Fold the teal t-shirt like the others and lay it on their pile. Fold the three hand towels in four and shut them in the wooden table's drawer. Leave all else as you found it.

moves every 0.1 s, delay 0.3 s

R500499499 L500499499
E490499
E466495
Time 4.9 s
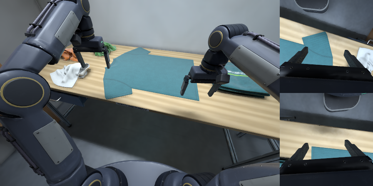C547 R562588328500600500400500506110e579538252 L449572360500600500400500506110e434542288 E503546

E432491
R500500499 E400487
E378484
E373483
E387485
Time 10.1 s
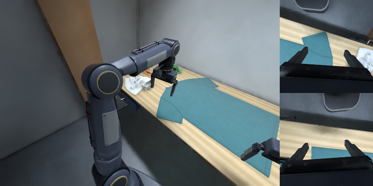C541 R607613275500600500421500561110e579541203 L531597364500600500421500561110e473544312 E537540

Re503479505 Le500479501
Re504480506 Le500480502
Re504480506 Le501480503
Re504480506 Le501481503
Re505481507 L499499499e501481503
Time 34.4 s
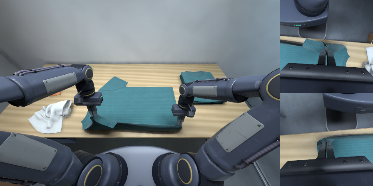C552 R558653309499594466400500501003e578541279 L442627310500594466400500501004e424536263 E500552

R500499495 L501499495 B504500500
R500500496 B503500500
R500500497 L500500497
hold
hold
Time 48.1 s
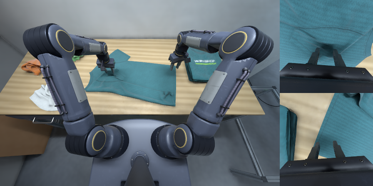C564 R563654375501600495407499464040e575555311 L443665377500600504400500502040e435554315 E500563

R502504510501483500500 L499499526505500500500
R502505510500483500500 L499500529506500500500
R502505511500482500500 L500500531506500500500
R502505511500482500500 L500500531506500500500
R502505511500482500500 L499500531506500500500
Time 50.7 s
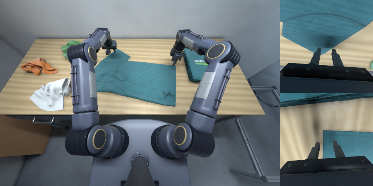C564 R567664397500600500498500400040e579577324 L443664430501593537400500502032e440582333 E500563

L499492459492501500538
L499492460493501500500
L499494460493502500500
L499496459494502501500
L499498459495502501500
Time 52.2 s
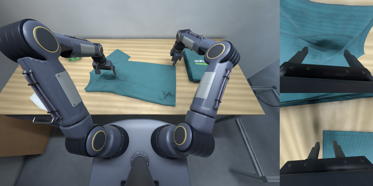C564 R567664397500600500498500400040e579577325 L441659366501600508401500511110e432546305 E500563

L500510466496501500500
L500516472
L499521478
L499521485
L500516492
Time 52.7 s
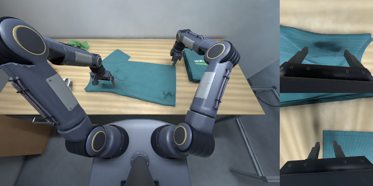C564 R567664397500600500498500400040e579577325 L441662347501600501401500514110e430542298 E500563

L500509497
L500503498
hold
L500499499500501500500
hold
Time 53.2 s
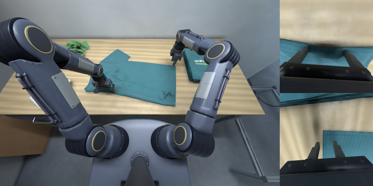C564 R567664397500600500498500400040e579577325 L441671340501600501401500514110e431544302 E500563

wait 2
L500500499
L500501499
hold
L500501499
L500501499
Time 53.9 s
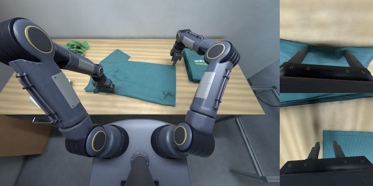C564 R567664397500600500498500400040e579577325 L441671340501600501401500515110e431544302 E500563

L500501499
L499501500
L499501499
L500501496500499500500
L499501493
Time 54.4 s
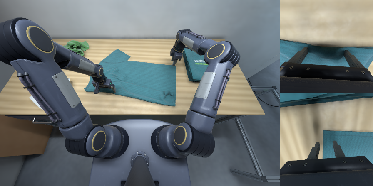C564 R567664397500600500498500400040e579577325 L441672340501600500401500515110e431544303 E500563

L499500489500499501500
L498500486500498501500
L498500484500497500500
L498501484
L498501484499498500500
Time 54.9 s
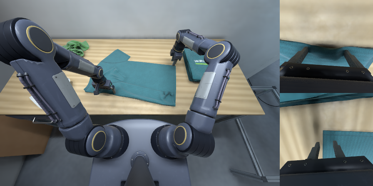C564 R567664397500600500498500400040e579577325 L440673337500600500401500514110e432544302 E500563

L498500484499498500500
L498500484500497500500
L498501484
L498501484500498501500
L497500484499497501500
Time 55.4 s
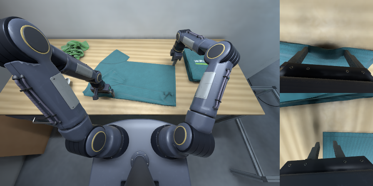C564 R567664397500600500498500400040e579577325 L439673330500600500400500510110e431542299 E500563

L498500484
L497501483500498500500
L497501484500498500500
L498500484500498501500
L498500487499498501500
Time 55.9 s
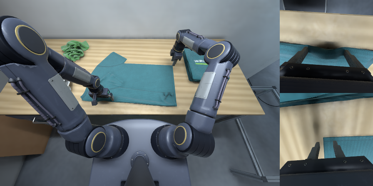C564 R567664397500600500498500400040e579577325 L438673322500600500400500505110e432540296 E500563

L499501491
L499501495
hold
hold
hold
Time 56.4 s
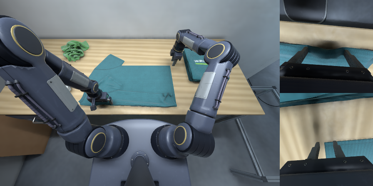C564 R567664398500600500498500400040e579577325 L437673315500600500400500501110e432539294 E500563

L499494499
L499486501500500500490
L500479508501500500490
L500477516501500500460
L501480524502500500460
L502485529503500500460
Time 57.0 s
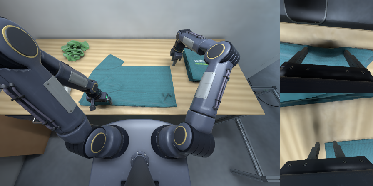C564 R567664397500600500498500400040e579577325 L437670315500600499400500501110e431537290 E500563

L502489534503500500460
L502491537502500500460
L502492538503500500473
L502492538503500500500
L501492537503500500500
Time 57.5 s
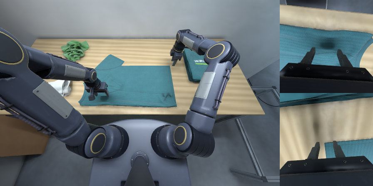C564 R567664398500600500498500400040e579577325 L438661326500600503400500501066e430535286 E500563

L501492538503500500500
L502492538503500500500
L502492538503500500500
L502493538503500500500
L501493538503500500500
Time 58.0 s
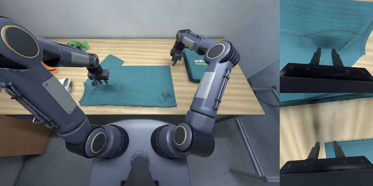C564 R567664397500600500498500400040e579577325 L439657347500600507400500501032e432539294 E500563

L502495537504500500500
L502497538504500500500
L501501538504500500500
L500504538505500500500
L501506537506500500500
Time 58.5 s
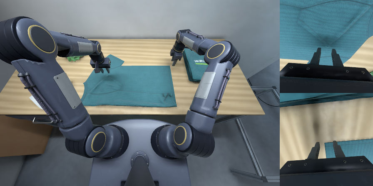C564 R567664397500600500498500400040e579577325 L440653370500599513400500501032e434544303 E500563

L501506537506500500500
L500507537505500500500
L500508538505500500500
L501508538506500500500
L501507537506500500500
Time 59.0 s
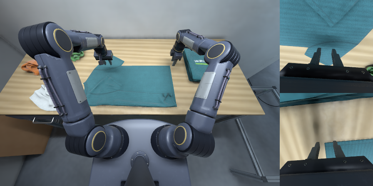C564 R567664397500600500498500400040e579577325 L441656391500598521400500501032e436553314 E500563

L501507537506500500500
L501507537505500500500
L500507538505500500500
L500507537506500500500
L500505529505500500500
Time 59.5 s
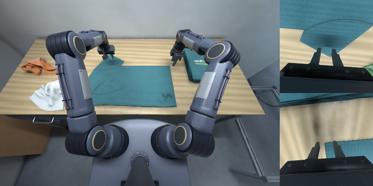C564 R567664397500600500498500400040e579577325 L442660412500595530400500501032e438566325 E500563

L500503519503500500500
L501501509
L500500502
hold
hold
